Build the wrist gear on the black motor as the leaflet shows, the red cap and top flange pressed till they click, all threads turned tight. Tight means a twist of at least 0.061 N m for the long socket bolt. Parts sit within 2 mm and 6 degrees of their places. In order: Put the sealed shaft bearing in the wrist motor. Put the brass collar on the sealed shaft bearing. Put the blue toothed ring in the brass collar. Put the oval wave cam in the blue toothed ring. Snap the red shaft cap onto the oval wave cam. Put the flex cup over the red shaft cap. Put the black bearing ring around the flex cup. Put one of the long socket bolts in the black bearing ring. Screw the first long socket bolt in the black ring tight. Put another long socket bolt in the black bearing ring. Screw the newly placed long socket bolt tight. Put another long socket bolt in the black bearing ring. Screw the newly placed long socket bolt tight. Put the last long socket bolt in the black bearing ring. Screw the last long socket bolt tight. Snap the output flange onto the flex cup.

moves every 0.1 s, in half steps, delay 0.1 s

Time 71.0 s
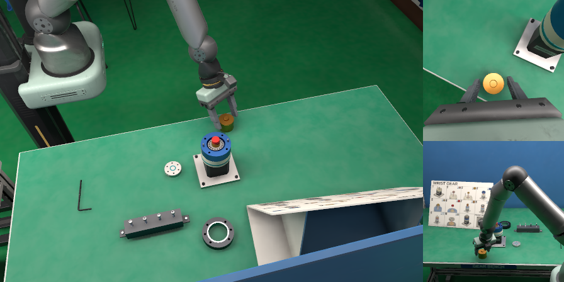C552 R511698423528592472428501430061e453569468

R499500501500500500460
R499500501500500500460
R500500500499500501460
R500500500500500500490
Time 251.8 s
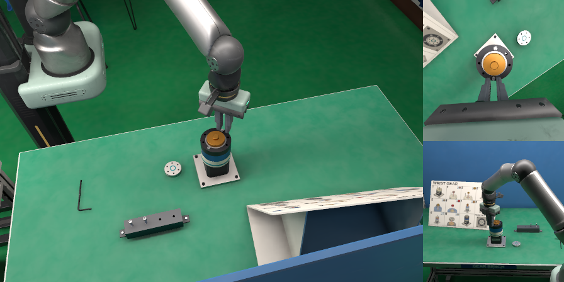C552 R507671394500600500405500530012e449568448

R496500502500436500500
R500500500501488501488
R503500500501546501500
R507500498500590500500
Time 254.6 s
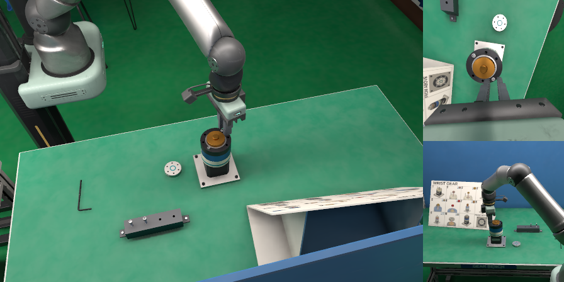C552 R508671393500600500451500587017e453571452

R496498504500404500500
R494500503500402500500
R494500503500400500500
R494500500500408500500
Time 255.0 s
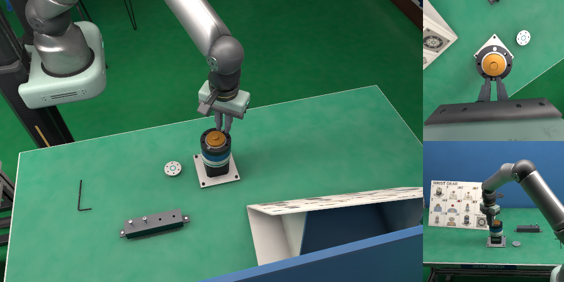C552 R507671394500600500403500523012e448568446

R497500500500444500500
R500500500500488500488
R503500500500540500500
R506500500500582500500
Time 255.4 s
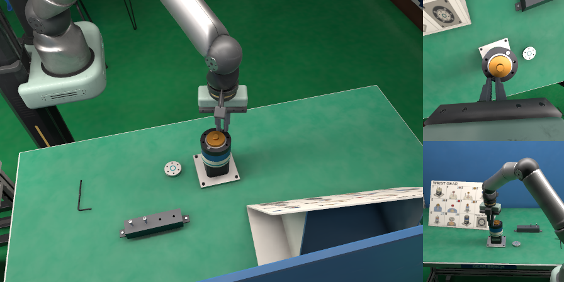C552 R506671394500600500400500504008e446567445

R507500498500598500500
R506500497500600500500
R504500496500598500500
R504500496499592499500
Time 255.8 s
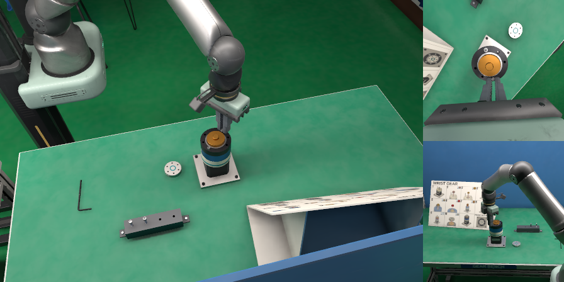C552 R508671394500600500429499570007e451570449

R503500497499558499500
hold
hold
hold
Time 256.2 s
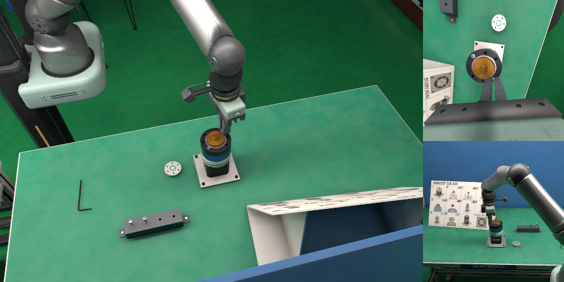C552 R508671393500600500457500590007e453571452

R499500501500458500510
R497500503500416500505
R496500504500402500500
R496500504500400500500
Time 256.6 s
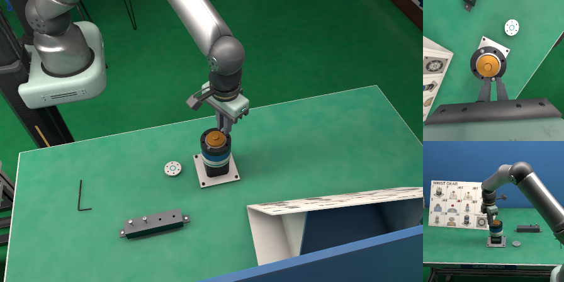C552 R508671393500600500424500565012e451570450

R494500503500402500500
R494500500500408500500
R497500500501444501500
R500500500501482501500
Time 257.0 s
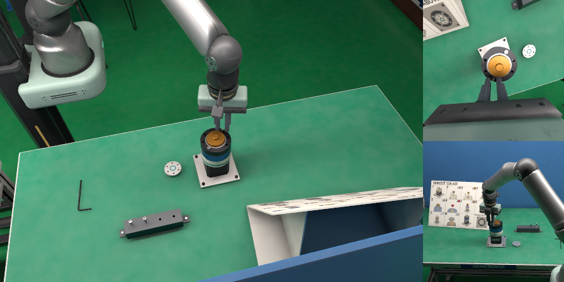C552 R506671394500600500400500501012e447567446

hold
hold
R500500500500500500488
hold
hold
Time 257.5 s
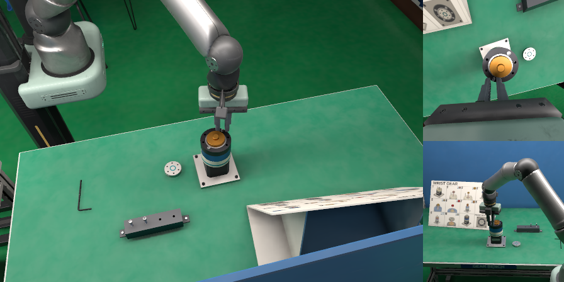C552 R506671394500600500400500497007e447568445

hold
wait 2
R503500500501544499500e503502503
R506500500500580500500
R506500500500556500500
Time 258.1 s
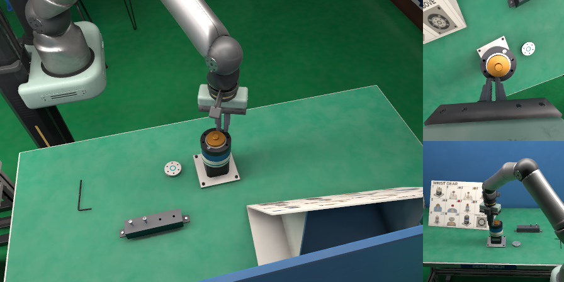C552 R507671394500600501402500520007e447568445

R503500500499518499500
hold
hold
R504500498500542500500
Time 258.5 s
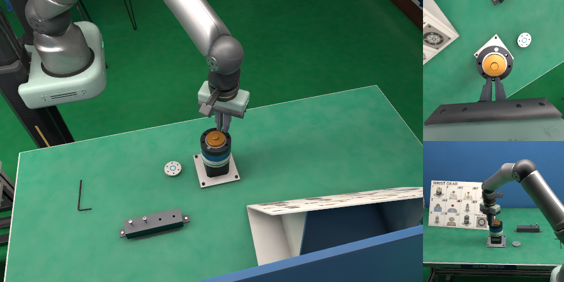C552 R507671394500600500407500536007e448568447

R506500497500578500500
R504500498499554499500
R503500500500518497500
hold
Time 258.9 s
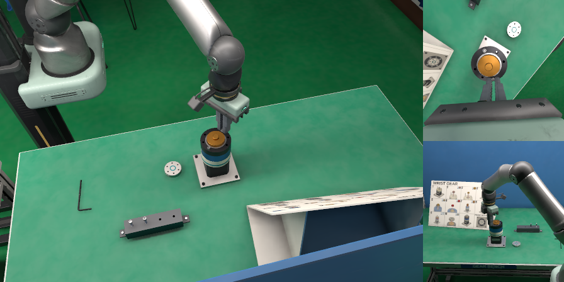C552 R507671393500600500426500568007e451570450

R501502501500500500500
R503502500500506500500
R504502498500542500500
R506502497500574500500
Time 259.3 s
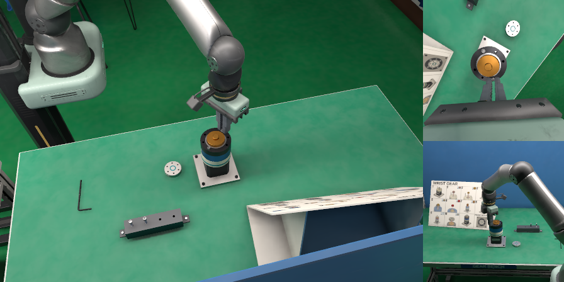C552 R507671393500600500431500573006e451570450

R504502498499554499500
hold
hold
R500502500500500500500
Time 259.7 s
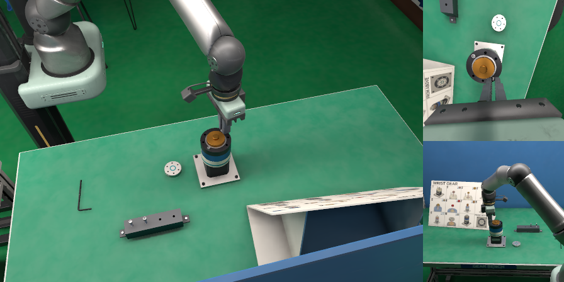C552 R508671393500600500457500590007e453571452

R500500500
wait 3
R500500500500500500510
R500500500500500500505
hold
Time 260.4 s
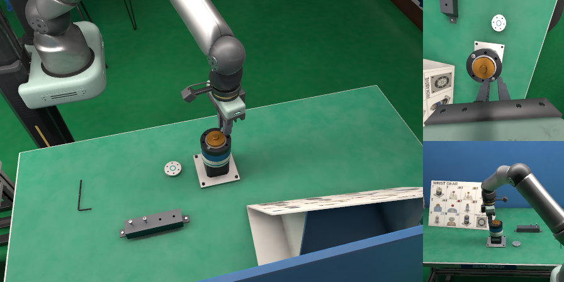C552 R508671393500600500457500590015e453571452

hold
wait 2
R499474499500498500500
R496446496500494500500
R485440483500478500500
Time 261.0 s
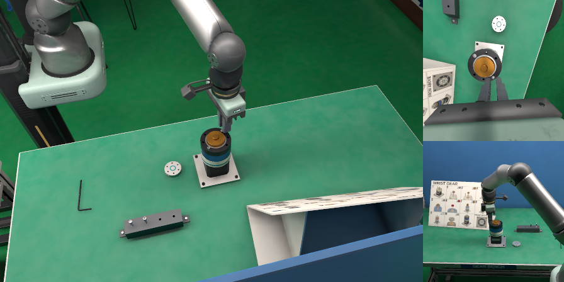C552 R508667393500600500456500590012e452570453

R474452472500462500508
R464476463500448500500
R458500457500440500500
R456518456501438501500
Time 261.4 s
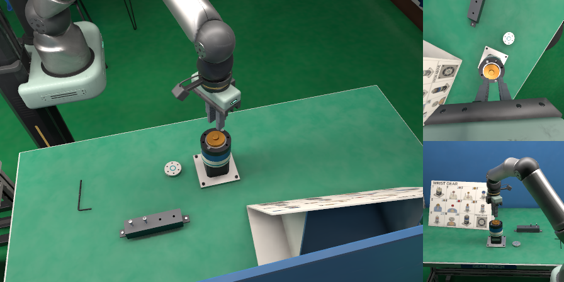C552 R501658386501600499430501571020e446565450

R456524456501438501500
R456528456500438500500
R456530456500438500500
R456528456500438500500
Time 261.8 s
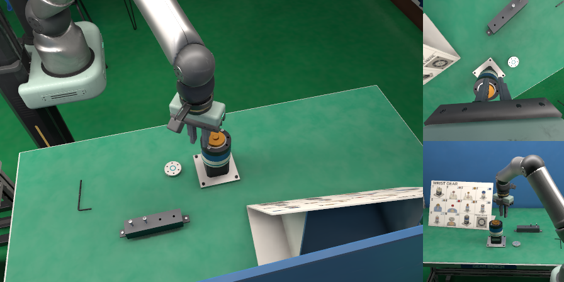C552 R491664376500600500405500530020e442565441

R456526456500438500500
R456528456500438500500
R456528456500436500500
R456528456500436500500
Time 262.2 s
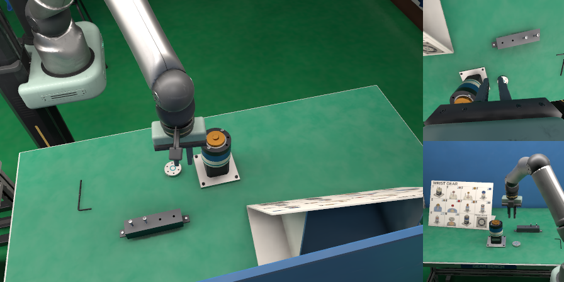C552 R482670366500600500402500482020e437566432

R456528456500438500500
R456528456500438500500
R456528456500438500500
R456528456500438500500
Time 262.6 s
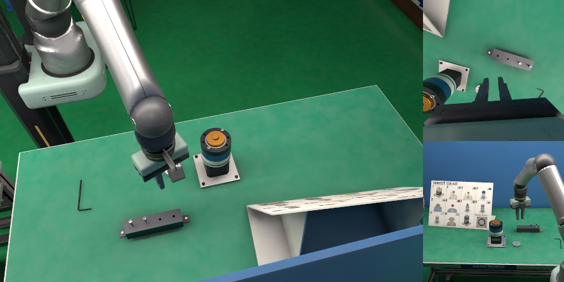C552 R472677356500600500422500438020e432569422

R456526456500438500500
R458528457500438500500
R461526460500442500500
R468520467500454500500
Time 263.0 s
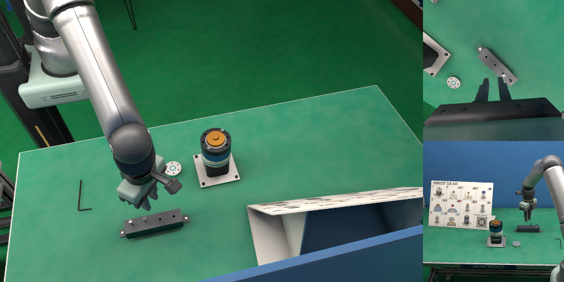C552 R462683347500600501459500409020e426573412

R478512477500468500500
R488508489500484500500
hold
hold
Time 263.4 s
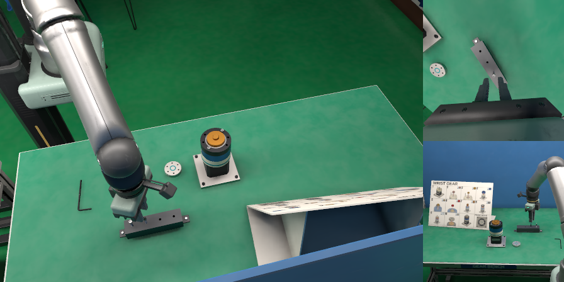C552 R458686342500600501479501402020e423575407

hold
hold
R499514499499500499500
R497528500
R497530500
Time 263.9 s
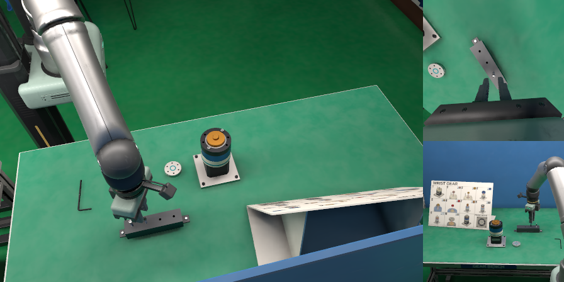C552 R458688342500600500479500402020e423576407

R500522500
R500512500
R500504500
hold
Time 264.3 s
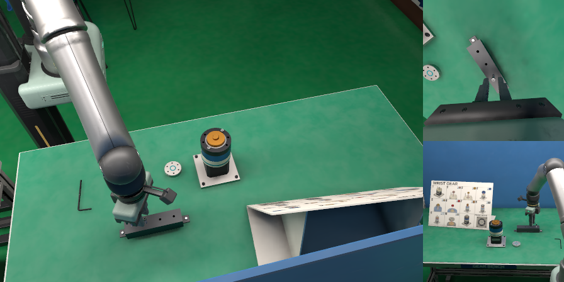C552 R458692342500600500478500402020e423578405

hold
R500500500500500500480
hold
hold
hold
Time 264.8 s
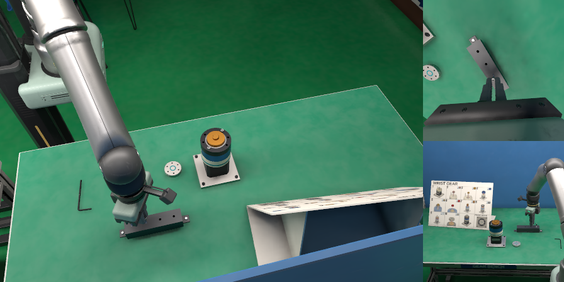C552 R458692342500600500478500402007e423578405

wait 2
R500472500
R501442501
R506418508
R513410518
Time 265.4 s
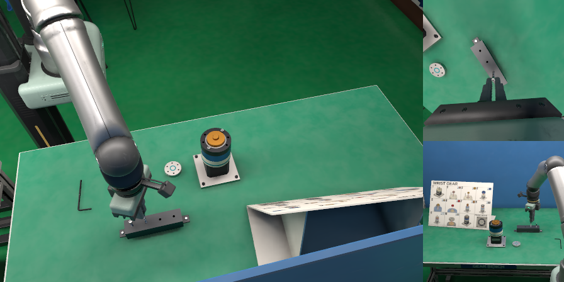C552 R458683343500600500478500402007e422575408

R528418537
R541432555
R553452569
R557466576
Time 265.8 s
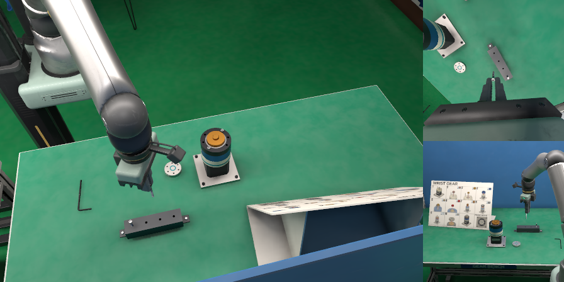C552 R465666352500600499478500402007e421565418

R560474579500498500500
R560474579
R560474579
R560474579
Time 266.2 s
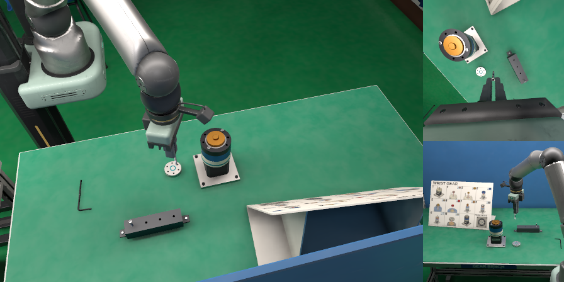C552 R479660370500600499479499402007e424560428

R559474575
R553478569
R540490551
R526504536
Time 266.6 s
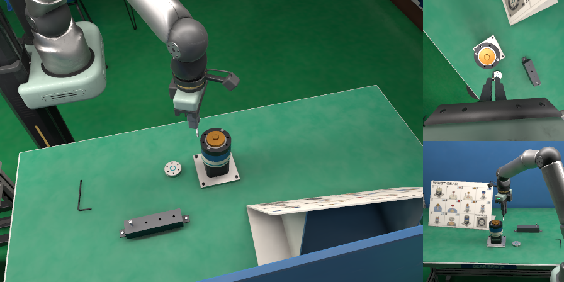C552 R491655386500600499479499402007e427557437

R516518521
R507524510
R503518503
hold
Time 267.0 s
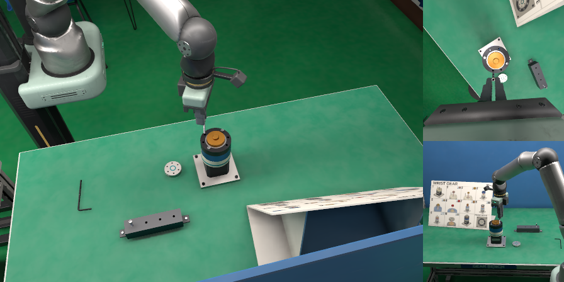C552 R494659390500600500479500402007e429558438

R500500500500498500500
hold
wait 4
R501500501
R501502501
